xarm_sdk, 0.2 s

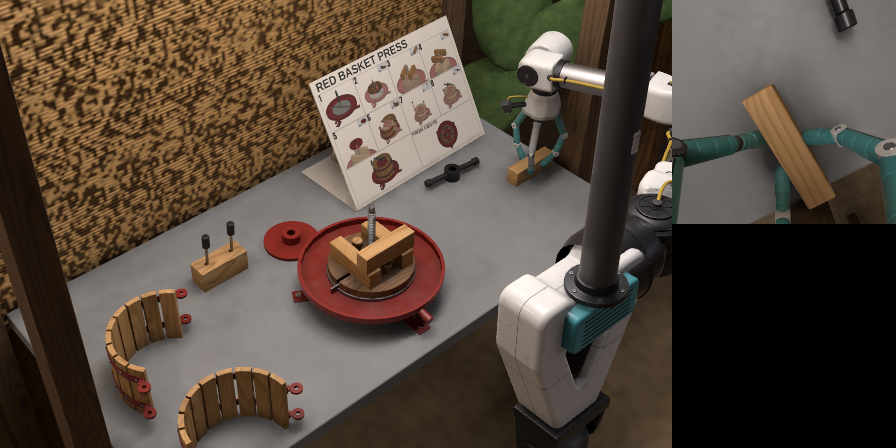R 559 -566 33, 0 0 -100, 51 -86 0, 37, tips 0 -25 198, 23 13 199, -20 10 198. Base. Camera -540 884 1422, 59 -47 -66, -63 -78 -1
arm.set_servo_cartesian([558.8, -566.4, 33.5, 179.8, 0.0, 30.9])
arm.set_gripper_position(178)
arm.move_thumb(0.0, -24.7, 198.5)
arm.move_index(23.1, 13.4, 199.2)
arm.move_middle(-20.4, 10.2, 198.5)
base.move(0.0, 0.0, 0.0)

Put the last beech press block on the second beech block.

arm.set_servo_cartesian([559.9, -558.3, 46.3, 179.8, 0.0, 30.9])
arm.set_gripper_position(99)
arm.move_thumb(0.0, -18.3, 197.6)
arm.move_index(12.4, 6.7, 196.4)
arm.move_middle(-13.5, 9.8, 197.5)
base.move(0.0, -0.1, 0.0)
